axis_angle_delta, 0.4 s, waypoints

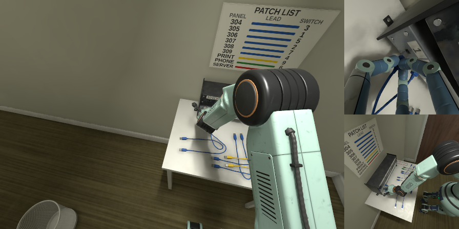R 608 146 84, 73 -4 -68, 24 -91 32, 4, tips 0 -13 146, 2 1 142, -11 10 147. Base. Camera 47 226 758, 61 13 -79, 21 -98 0

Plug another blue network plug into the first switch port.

position: -0.1 0.1 0.3; rotation: -0.24 -0.72 -0.65 3.3; gripper: 0.0; thumb: 0.1 0.8 -0.4; index: -0.1 -0.1 0.0; middle: 0.9 -1.0 -0.6
base: 0.0 0.0 0.0
